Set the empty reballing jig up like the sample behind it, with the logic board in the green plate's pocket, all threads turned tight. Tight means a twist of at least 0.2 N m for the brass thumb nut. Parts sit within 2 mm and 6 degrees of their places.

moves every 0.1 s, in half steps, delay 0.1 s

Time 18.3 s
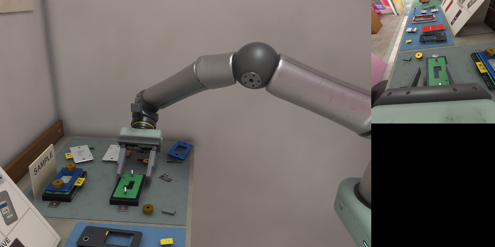C522 R466604420491558419401499511065e533531417

R520484515503554498500
R510492510503566498469e540424458
R512496511503570498500e544428452
R513498513503570498500e547432453
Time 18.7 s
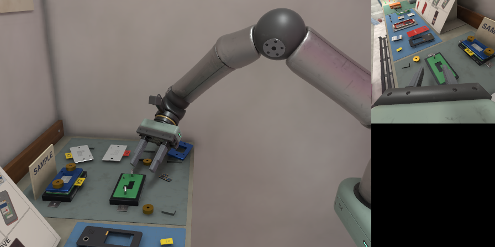C522 R470600423458559431414500551035e541514410

R513498513503570498500e547438453
R513498513502572496500e547446450
R514500514502572496500e546454448
R514502514500570497500e545462447
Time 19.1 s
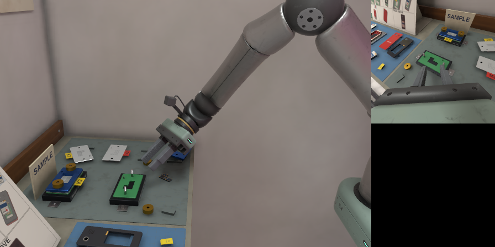C522 R473600426430561463454500589034e551500400

R512502516500570497500e539472443
R511502514502572496500e533482433
R512502511502572496500e528494419
R512504511500570497500e519516398
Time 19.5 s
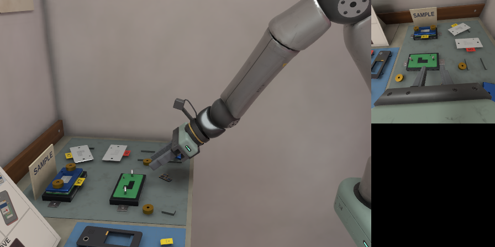C522 R476600429423564504506501600034e560493387

R510506510499570496500e510542374
R514506512499562498500e507554380
R524512517501546502500e502550412
R532522521501528502500e495544443
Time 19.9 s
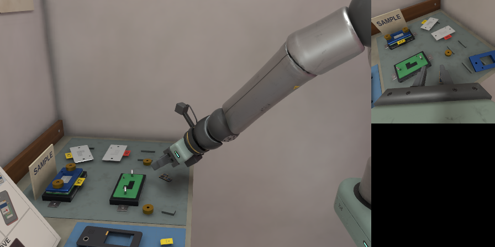C522 R480602432435565539552502585034e563500364

R534530517502512499500e489540457
R526524510e490532472
R512512506
hold
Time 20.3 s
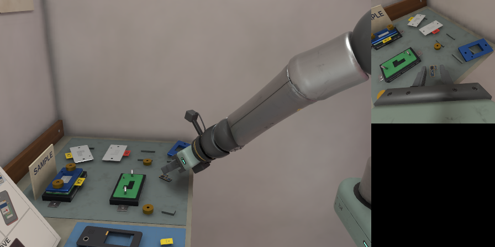C522 R487607435439565545560501580034e562508354

hold
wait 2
R491510505501500502500e487524490
R482522509502498503500e475548479
R480524511504498502500e475552479
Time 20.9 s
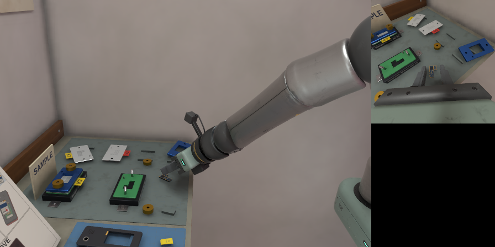C522 R485609436438565545559501580034e561511353

R487520510502500503500e481544482
R492516506e484534487
R492514503e490526490
hold
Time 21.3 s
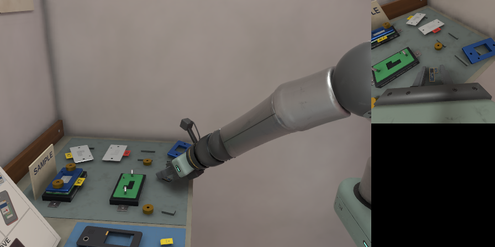C522 R482613438437563546559501581034e556520349

hold
hold
R500500500500500500483
hold
